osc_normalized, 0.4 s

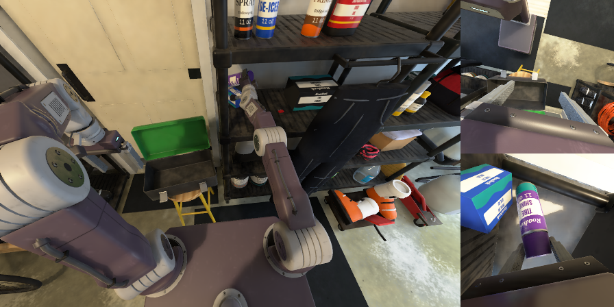R 850 -192 1134, 99 -15 -2, 9 51 85, 59. L 345 333 1095, 0 0 -100, 0 100 0, 110. Head -6 52. Camera 18 -7 1539, 61 -6 -79, -10 -99 0

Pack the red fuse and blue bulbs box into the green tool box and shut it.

[-0.068, -0.046, -0.026, -0.033, 0.083, -0.038, 0.11, 0.000, 0.000, 0.000, 0.000, 0.000, 0.000, -1.00, 0.000, 0.000]
